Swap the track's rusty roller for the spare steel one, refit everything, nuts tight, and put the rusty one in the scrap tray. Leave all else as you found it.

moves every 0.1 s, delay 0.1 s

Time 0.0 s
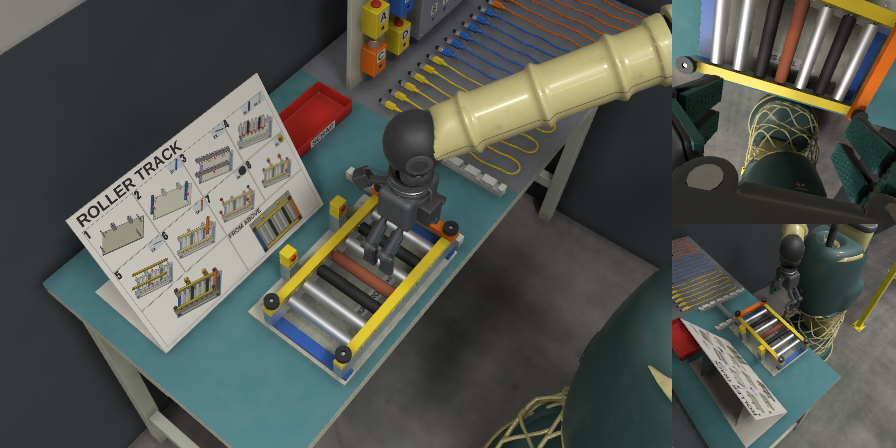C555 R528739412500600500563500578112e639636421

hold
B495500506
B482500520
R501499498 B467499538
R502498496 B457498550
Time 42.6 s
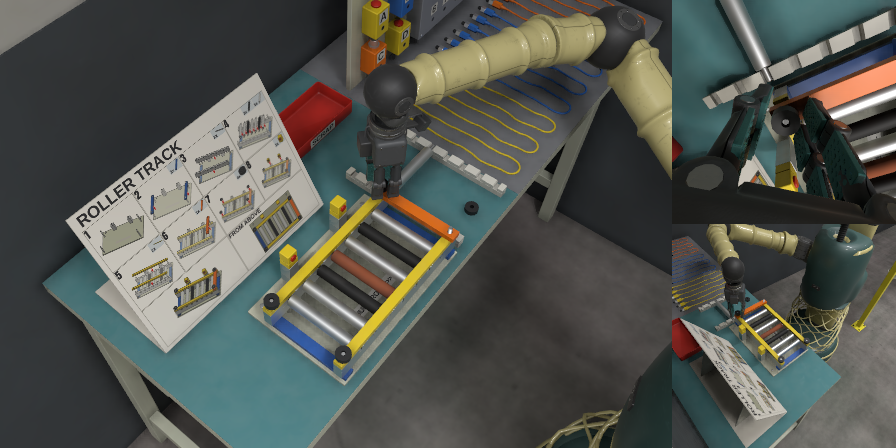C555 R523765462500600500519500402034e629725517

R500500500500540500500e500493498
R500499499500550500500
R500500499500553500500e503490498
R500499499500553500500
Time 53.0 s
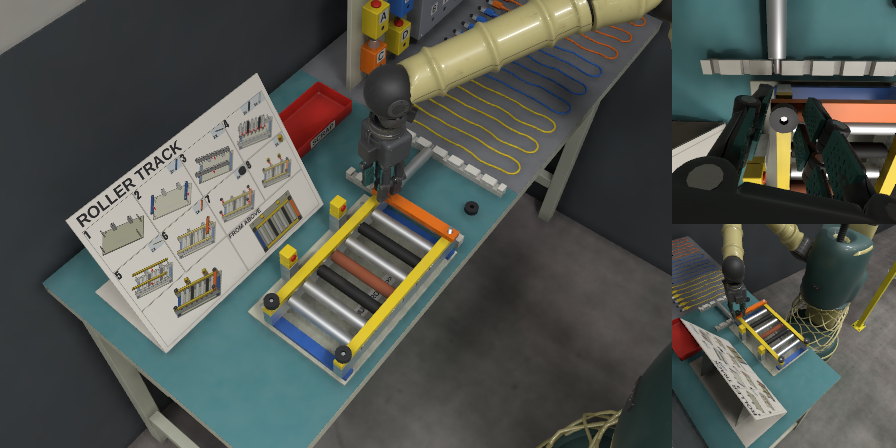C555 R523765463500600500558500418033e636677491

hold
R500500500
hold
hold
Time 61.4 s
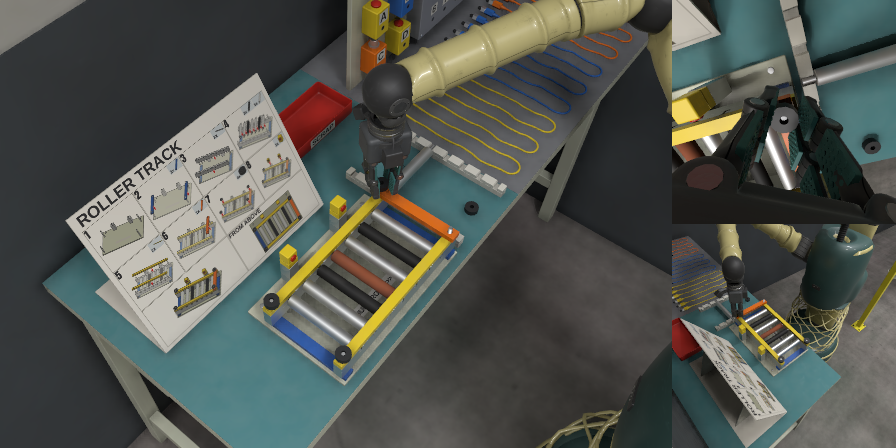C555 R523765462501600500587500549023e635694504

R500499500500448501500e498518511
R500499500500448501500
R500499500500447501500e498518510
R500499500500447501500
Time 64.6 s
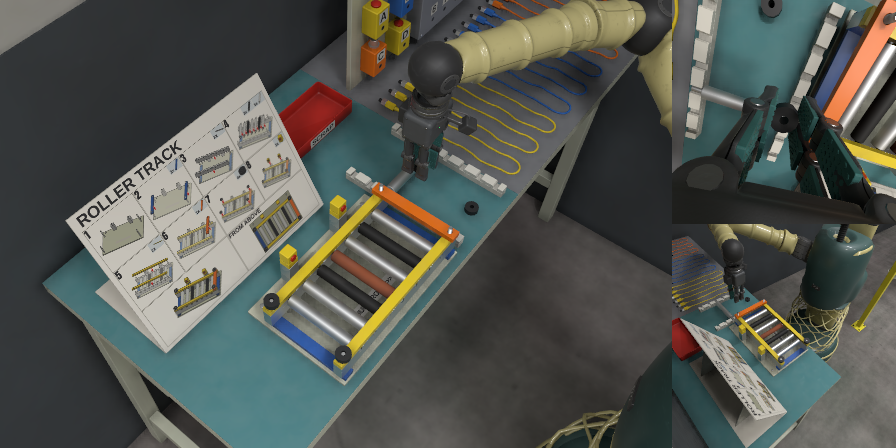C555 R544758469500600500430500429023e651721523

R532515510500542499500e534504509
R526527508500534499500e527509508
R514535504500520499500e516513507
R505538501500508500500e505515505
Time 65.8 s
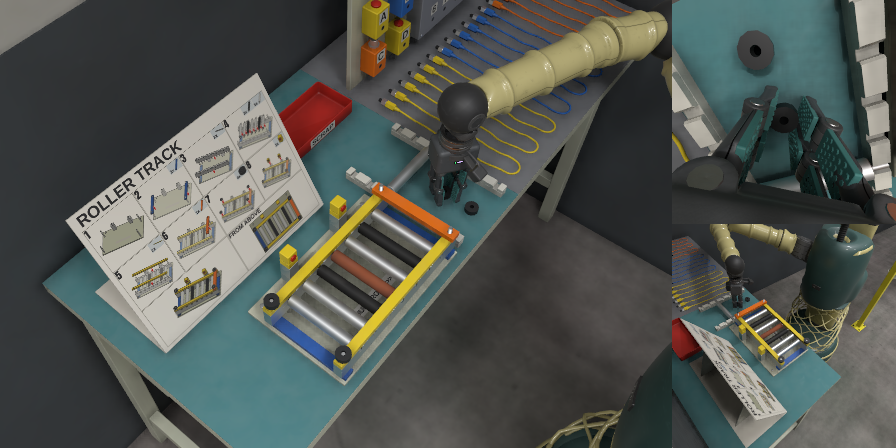C555 R556785473500600500404500473023e663730529

hold
hold
R500500500
hold
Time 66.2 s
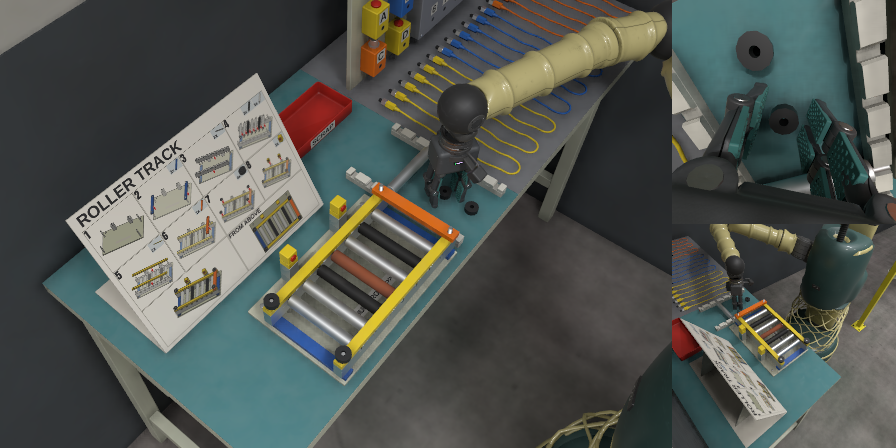C555 R556786473500600500404500473042e663730529

hold
R499490499
R500475499e499494498
R500462499e499489497
R500456499500501499500e498483495
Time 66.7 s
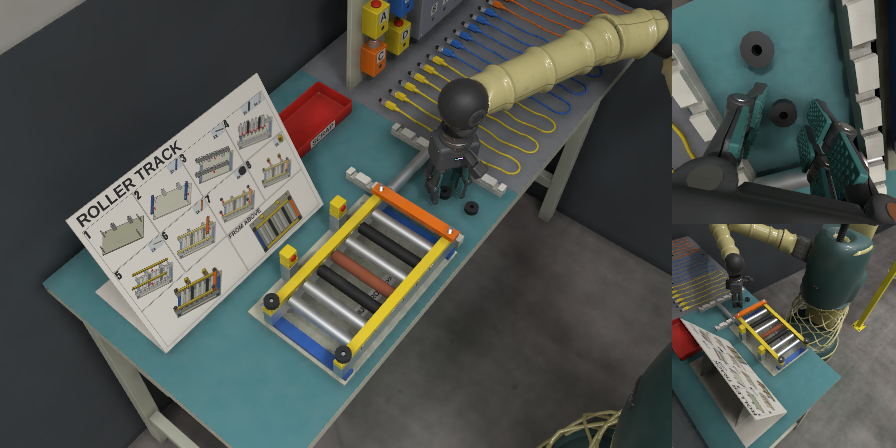C555 R556779473500600500404500473042e663728528

R497457496500511499500e494480493
R493463490500528500500e491478491
R489473486500541500503e488477490
R488484485500546500500e487479490
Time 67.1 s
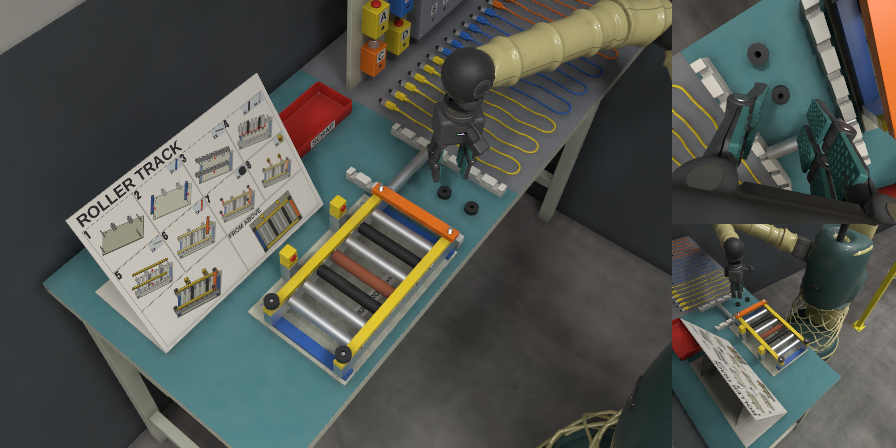C555 R554761470500600500400500501042e660718524

R488492485500548500495e487481490
R488496484499550500500e487482490
R488499483499550500500e487483490
R487499483500550500500e487481489
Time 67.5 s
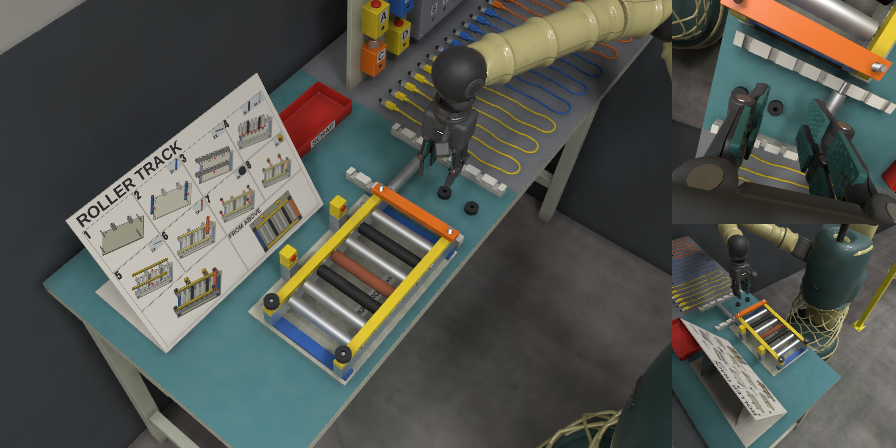C555 R549758464500600500427500568040e654710520

R488500484500551500500e487482488
R487499484500551500500e488480487
R488500484500551500500e488480486
R488499483500550500503e489479485
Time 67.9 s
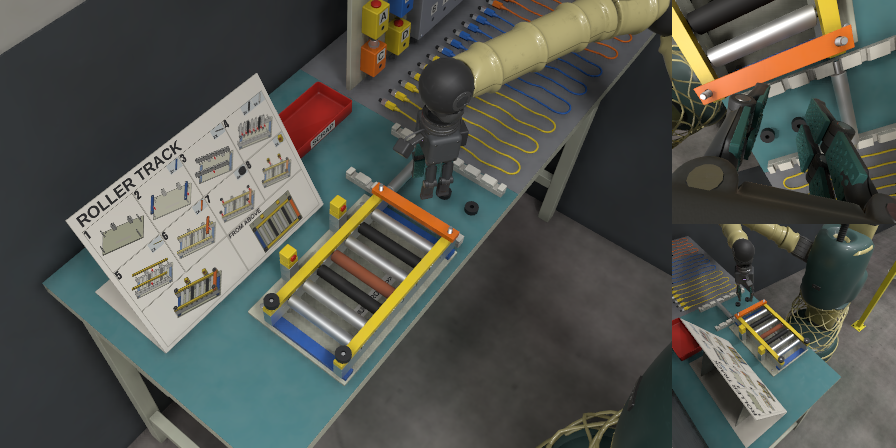C555 R543758457500600500495500600040e648701514

R489502484500547500500e489481485
R490507487500541501500e490486488
R492509491500529501495
R497505496500514500500
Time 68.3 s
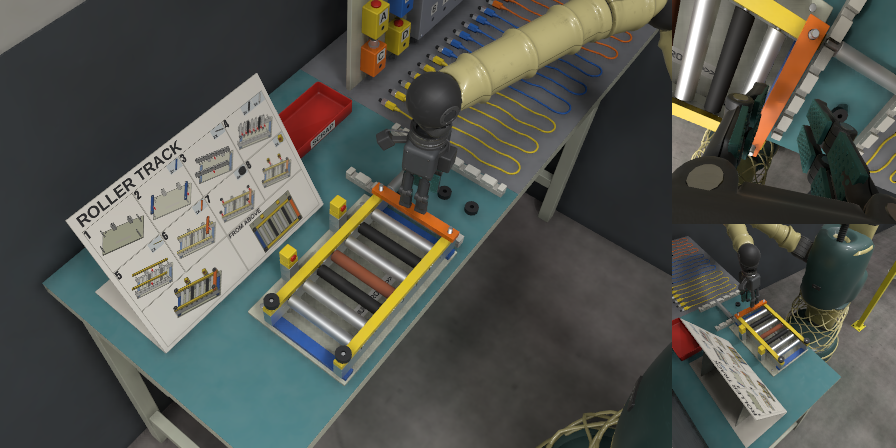C555 R539760451500600500557500582043e643695508

R500501499
hold
hold
hold
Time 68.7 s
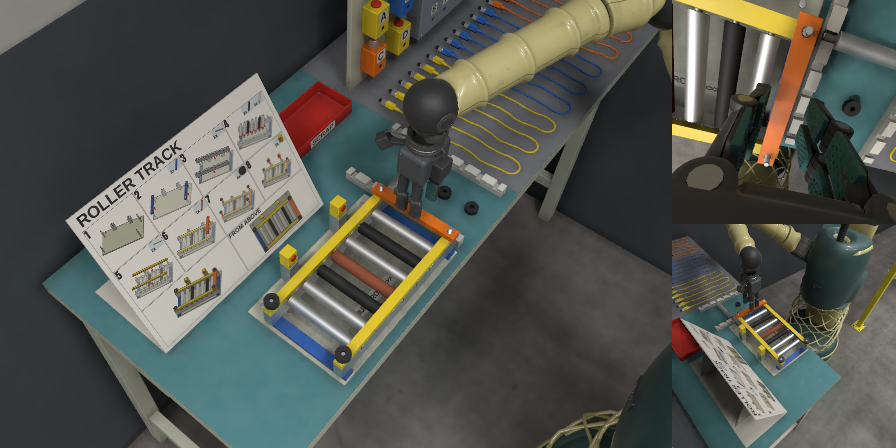C555 R538761450500600500563499578038e643694508

hold
R500507499
R500513499
R499515499
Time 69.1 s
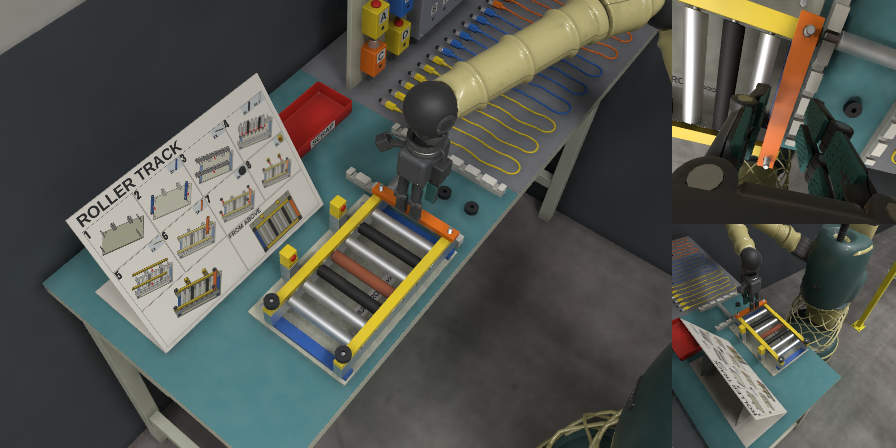C555 R538764450500600500562499578038e643695508

R500513499
R500509499
R500506500e500506504
Re500505503
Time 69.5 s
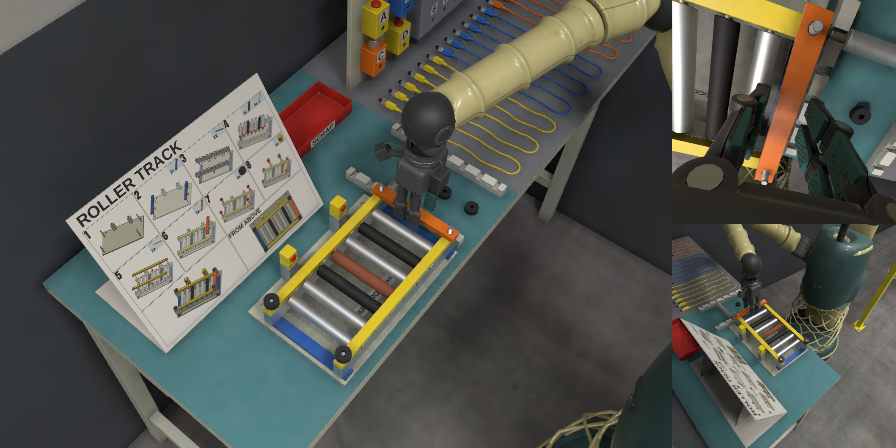C555 R538768450500600500562499578038e642697509

hold
R500499499500500500473
hold
hold
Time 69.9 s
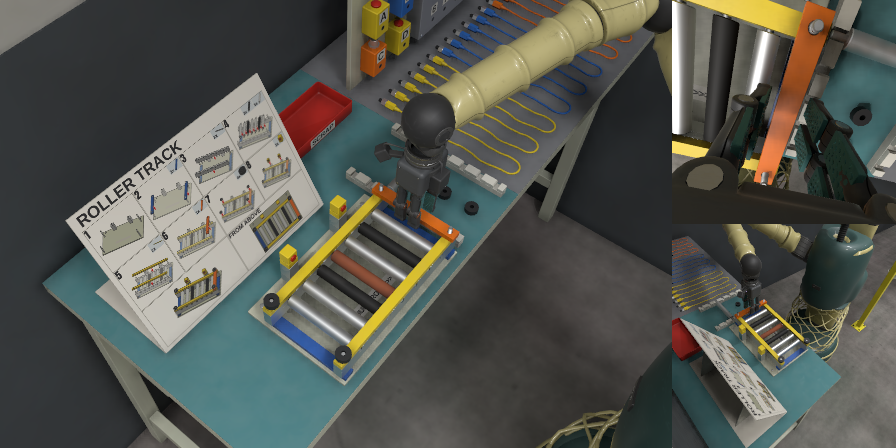C555 R538769450500600500562500578021e642697509

hold
hold
hold
R500492500
R500483500
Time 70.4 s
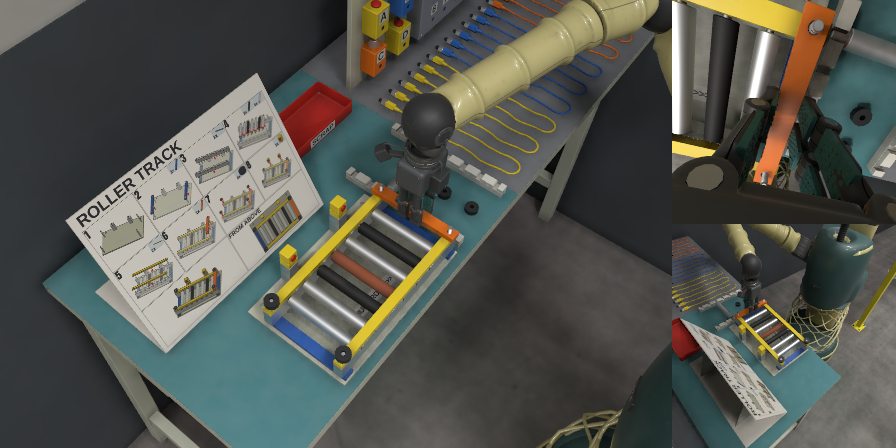C555 R538768450500600500562500578021e642697509

R499475498
R496474495e499492495
R483481484e483492488
R469491471500500500500e466491479
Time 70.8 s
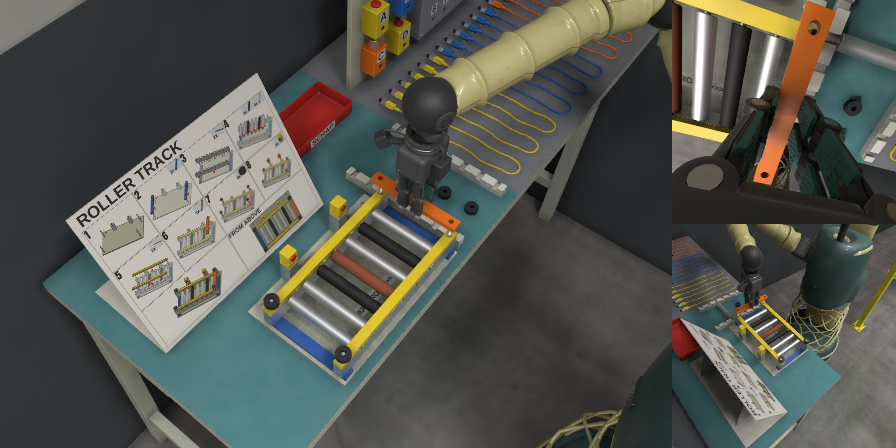C555 R535758447500600500562500578021e640693506

R461497463e457491473
R461499461e457492471
R461499463e458495471
R460500463e458498470
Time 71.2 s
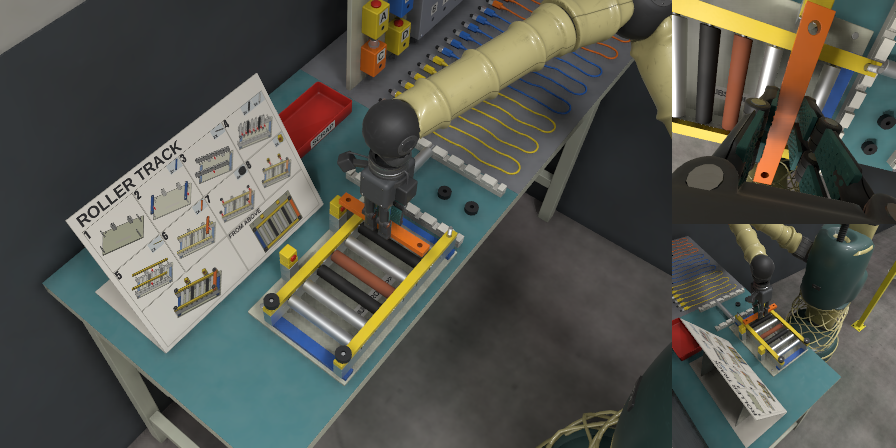C555 R518757431501600500562499578021e621690493

R460500462e459500468
R461500462e461501466
R461500462e462502465
R461499462e463504464
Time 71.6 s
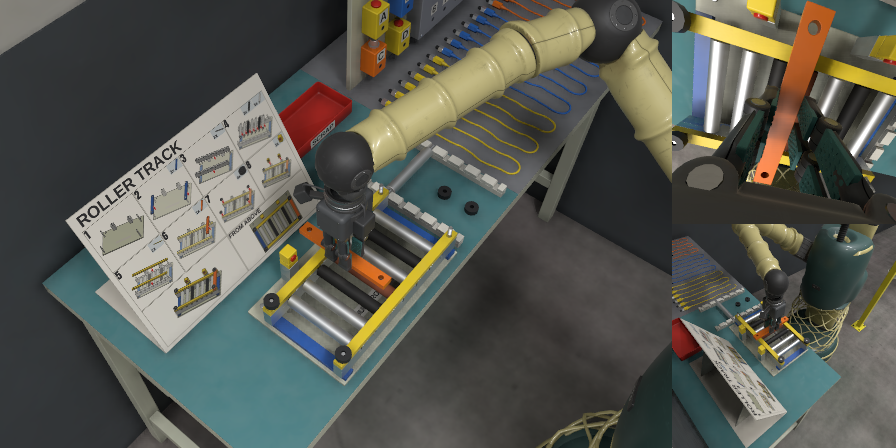C555 R501757415501600500562499578021e603690478

R461500463e464506463
R460500463e465507461
R460499463e465509459
R461500462e467511457
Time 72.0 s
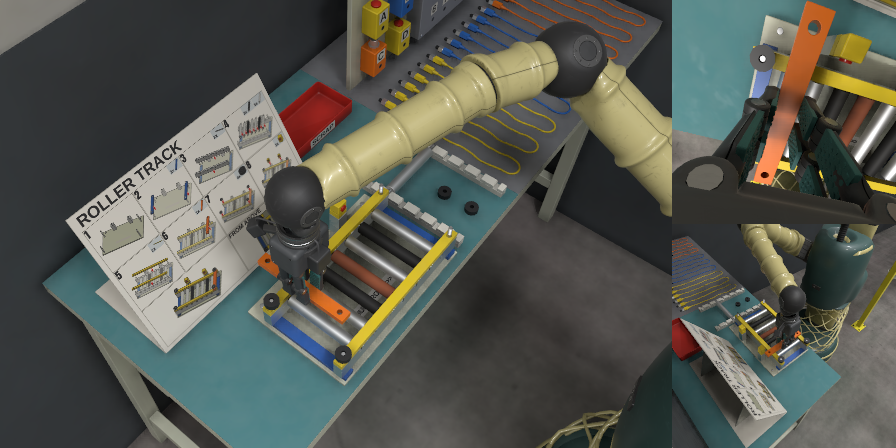C555 R484757398501600500562499578021e587693460

R461500463e468513454
R461500463e469515452
R460500463e470517449
R462502464e472520448
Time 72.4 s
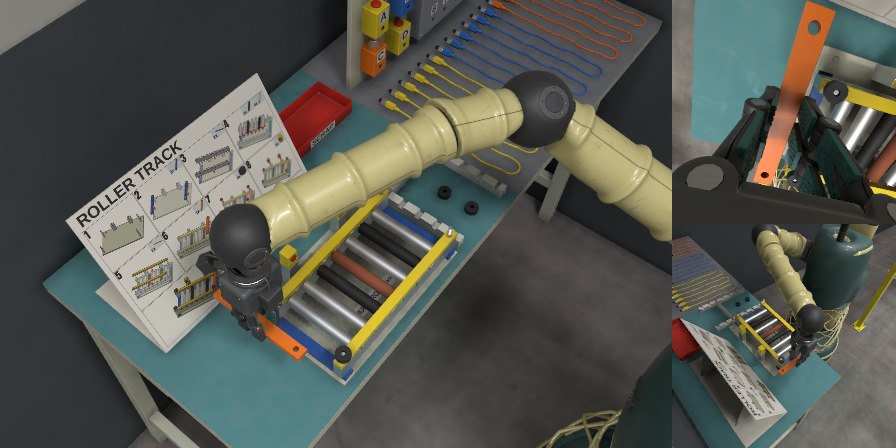C555 R467757382501600500562499578021e573700439

R469513471
R479525480
R489535491
R496540499e494517506
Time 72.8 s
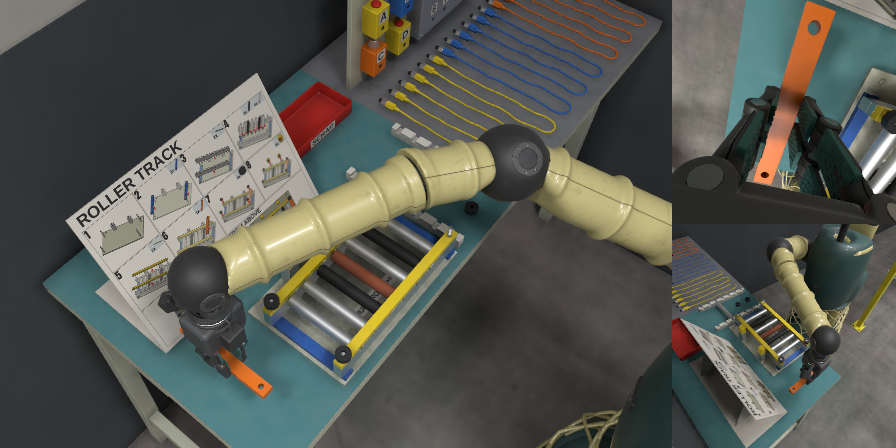C555 R457767372501600500562499578021e565709426

R500541502e495517512
R500539501
R500529500
R501519500
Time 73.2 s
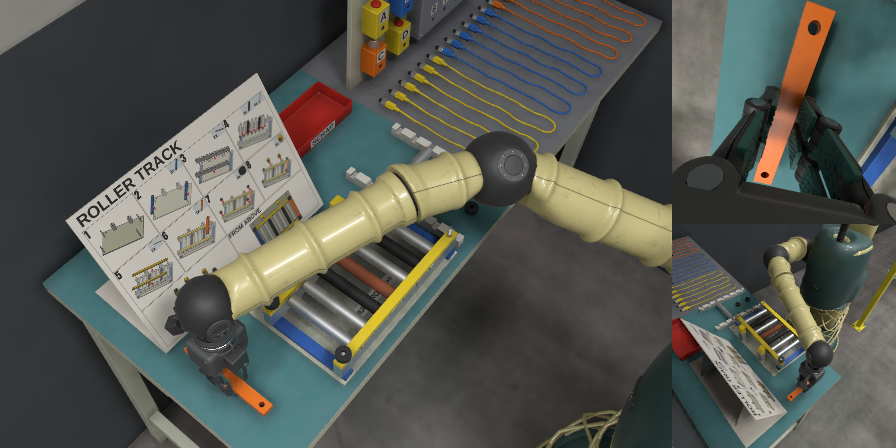C555 R457783372500600500562500578021e563716429

R501508500
hold
hold
R500501500500500500516
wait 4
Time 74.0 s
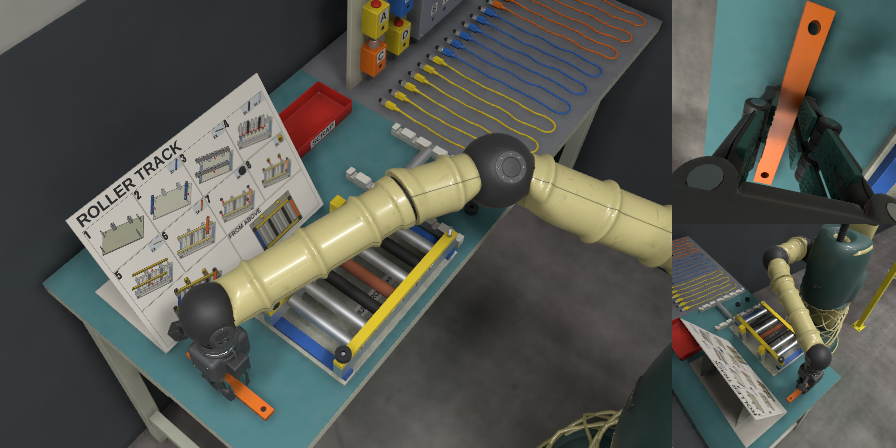C555 R457785373500600500562500578021e563716429

hold
hold
hold
R500490500
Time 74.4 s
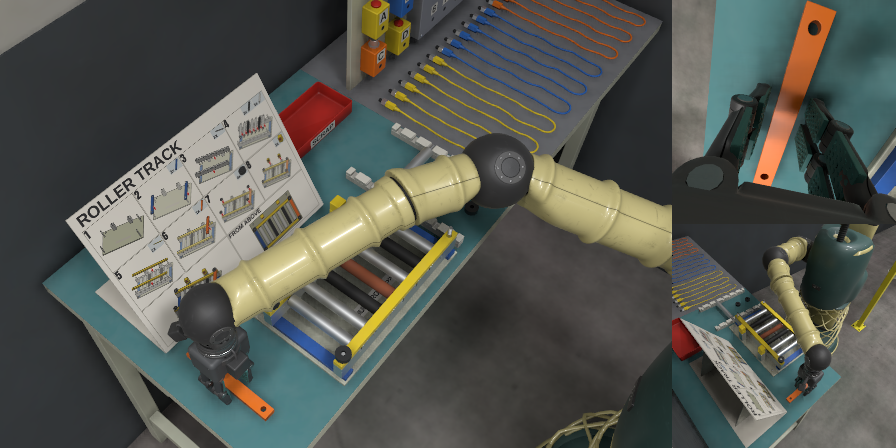C555 R457786373500600500562500578038e563716429

R500474500
R501460499e504486495
R501453499500501500500e505485494
R508455501500507500504e510478499
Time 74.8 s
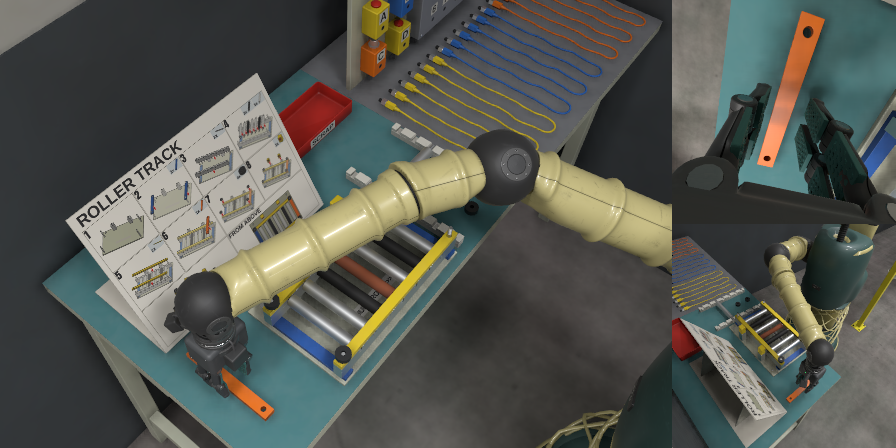C555 R457773372500600500562500578038e565710427

R521459502500518500500e517469509
R535470503500529500500e525463520
R544485505500537500500e530461527
R549496505499542499500e533461527
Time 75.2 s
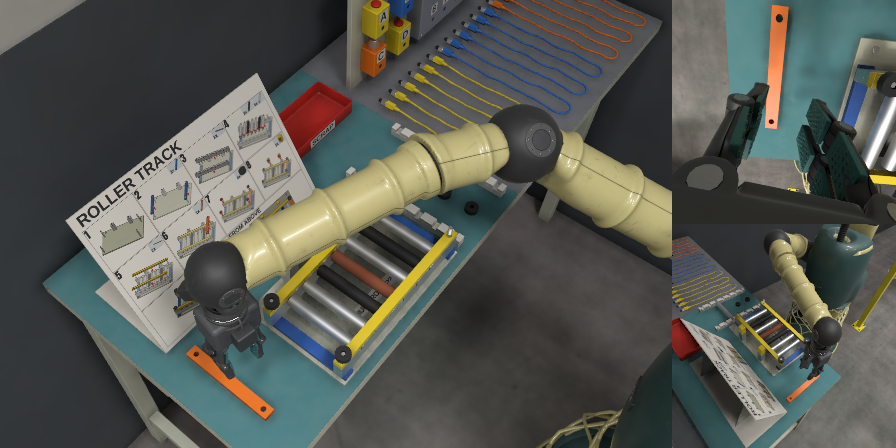C555 R468758373499600501584500554042e575695435

R552499505499544499500e536459523
R553499504499545499500e538459518
R554499504499546499500e540459512
R551503504499543499500e539463507
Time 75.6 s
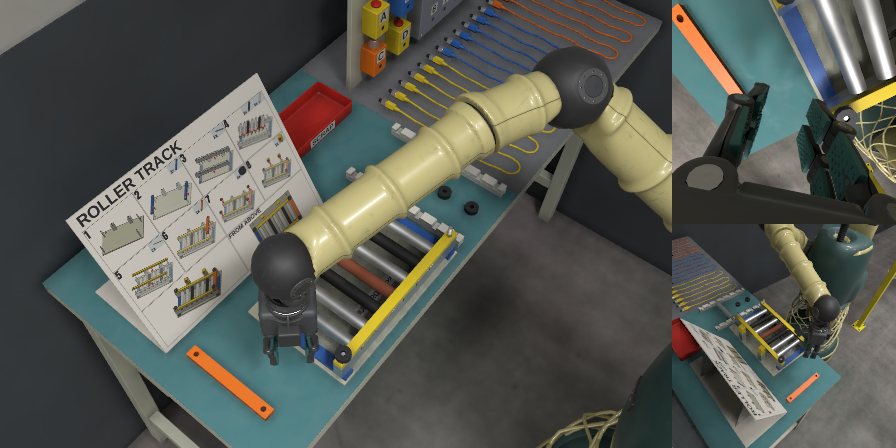C555 R490758376499600500600501491042e591677443

R539511504499532499500e527475503
R523515503500520499500e514487501
R510511501500509499500e504496500
hold
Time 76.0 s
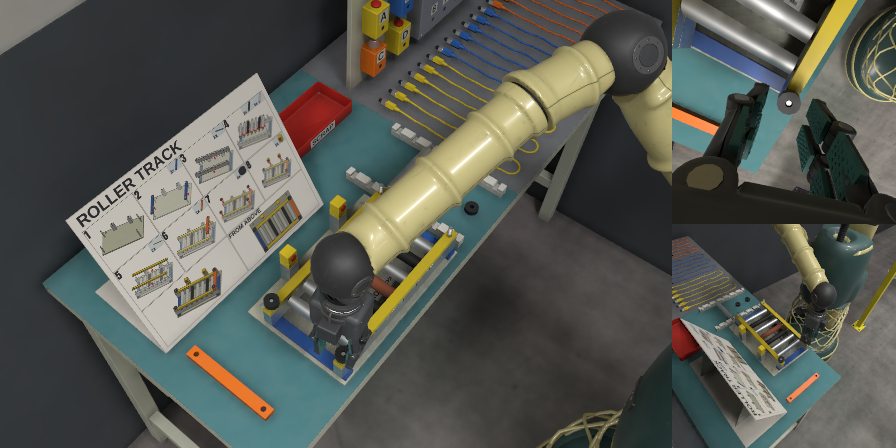C555 R505762377499600500587501451042e600669443

hold
hold
R500511501500500499494
R500520501
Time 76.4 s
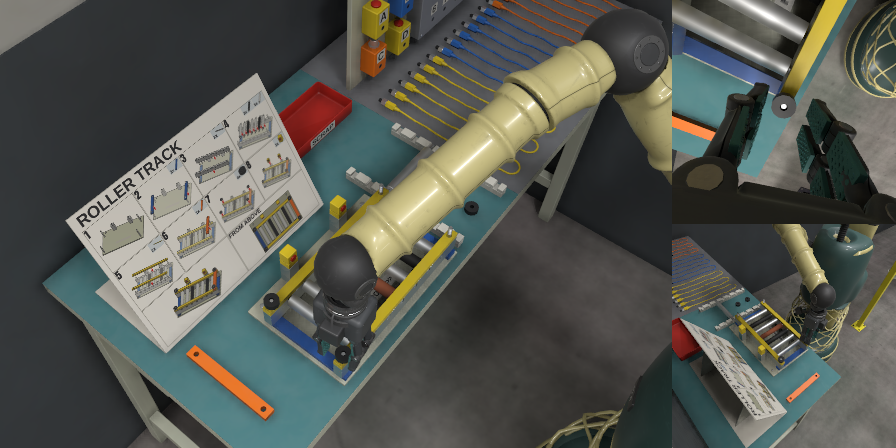C555 R505763377500600500587500451042e599670443

R499517501500500500500
R500509500
hold
hold
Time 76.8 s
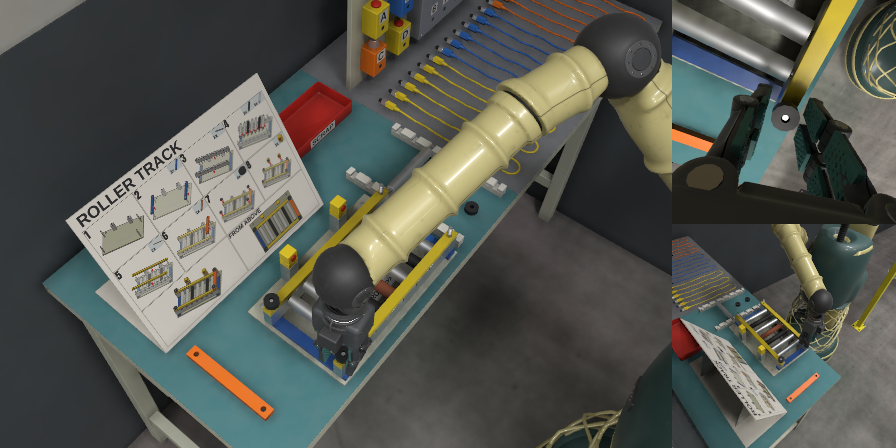C555 R505769378500600500587500450036e598671443

hold
R500500500500500500478
hold
hold
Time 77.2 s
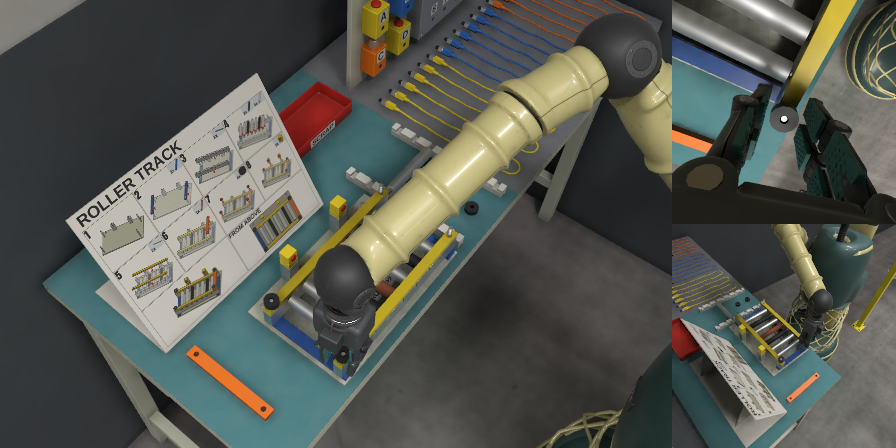C555 R505769378500600500587500450024e598671443

hold
hold
hold
R500500500500487500500e497507509
R500500500500465500500e492517521
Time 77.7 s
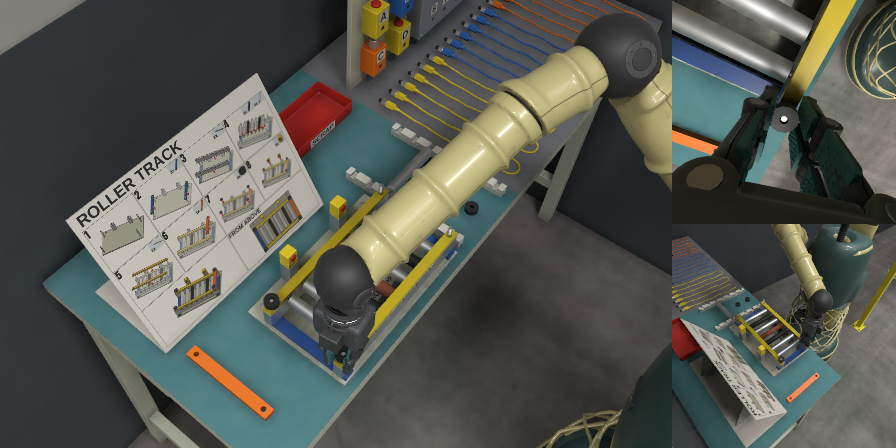C555 R505769378500600500588500452023e597672445

R500500500500450500500e489524526
R500500500500445500500e489526527
R500500500500444500500e489527525
R500500500500445500500
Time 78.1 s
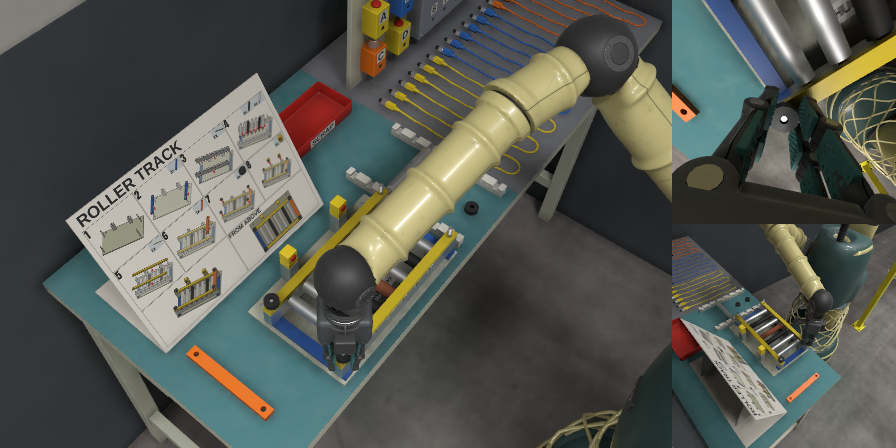C555 R505769377500600500597500524023e593682455

R499500500500445500500e490527520
R499500501500445500500
R499500501500445500500e490527517
R499500501500445500500
